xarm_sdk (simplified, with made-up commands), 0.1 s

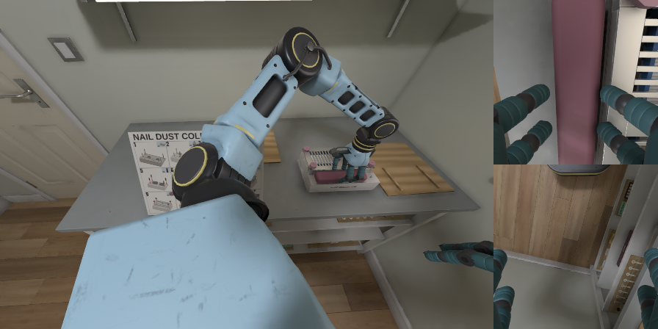R 410 -23 275, 0 0 -100, 0 100 0, 112, tips 19 -66 131, 19 66 131, -19 66 131, -19 -66 131. L 531 326 96, 0 0 -100, 26 97 0, 41, tips 18 28 130, 19 -30 131, -19 -30 131, -19 28 130. Base. Head 72 49. Camera 77 74 578, 20 63 -75, 95 -30 0
right.set_servo_cartesian([410.3, -22.7, 274.7, 180.0, -0.1, 180.0])
right.set_gripper_position(850)
right.move_thumb(18.6, -65.9, 131.2)
right.move_index(18.6, 65.7, 131.2)
right.move_middle(-18.6, 65.7, 131.2)
right.move_ring(-18.6, -65.7, 131.2)
left.set_servo_cartesian([531.3, 326.4, 95.9, -179.9, -0.2, 164.8])
left.set_gripper_position(315)
left.move_thumb(18.5, 28.0, 130.3)
left.move_index(18.6, -29.6, 131.0)
left.move_middle(-18.6, -29.6, 131.2)
left.move_ring(-18.6, 27.7, 130.3)
base.move(0.0, 0.0, 0.0)
head.move(72.3, 48.8)

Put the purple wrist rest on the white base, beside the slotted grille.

right.set_servo_cartesian([410.6, -22.0, 274.7, 180.0, -0.2, 180.0])
left.set_servo_cartesian([531.6, 328.7, 108.1, -179.9, -0.2, 164.9])
left.set_gripper_position(359)
left.move_thumb(18.5, 33.1, 131.1)
left.move_index(18.6, -29.8, 131.0)
left.move_middle(-18.6, -29.7, 131.2)
left.move_ring(-18.6, 33.3, 131.1)
